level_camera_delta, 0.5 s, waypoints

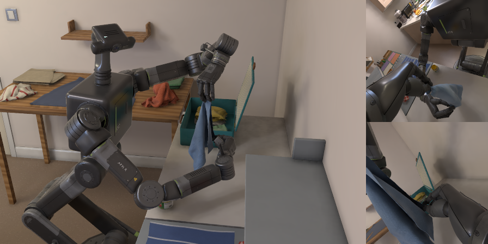R 134 791 1457, -51 17 84, 82 -20 54, 0, tips 14 46 124, 21 55 127, 3 45 125, -12 47 122, -27 49 109. L 85 593 1433, 0 100 0, 69 0 72, 0, tips 11 -43 124, 21 -47 125, 9 -54 127, -13 -47 121, -28 -49 109. Base. Camera 951, 0 44 90, 100 0 0

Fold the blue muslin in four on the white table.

R503497471492510501501t506537477i498475488m503491494r500501500l500500500 L502500500499500501500t509460477i497521489m496516492r500500500l500500500 B500500500
